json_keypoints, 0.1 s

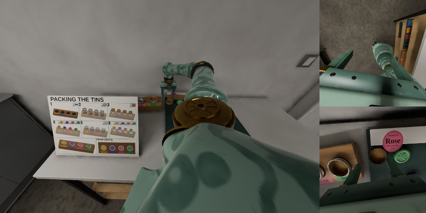R 265 -755 77, 1 0 -100, -88 -47 -1, 70. L 360 309 330, 0 0 -100, 0 -100 0, 110. Base. Head -70 39. Camera 84 -81 536, 27 -73 -63, -94 -34 0
{"right": {"points": [264.5, -754.7, 197.5, 305.2, -733.7, 77.8, 225.8, -776.3, 77.2]}, "left": {"points": [359.5, 309.2, 449.6, 359.6, 244.1, 329.7, 359.4, 374.1, 329.6]}, "base": [0.0, 0.0, 0.000], "head": [-1.220, 0.681]}

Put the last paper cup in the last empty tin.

{"right": {"points": [250.5, -762.2, 195.0, 292.0, -743.0, 75.3, 210.9, -782.0, 74.8]}, "left": {"points": [360.0, 309.5, 449.4, 360.1, 244.3, 329.5, 359.9, 374.3, 329.3]}, "base": [-0.1, 0.0, 0.000], "head": [-1.218, 0.681]}
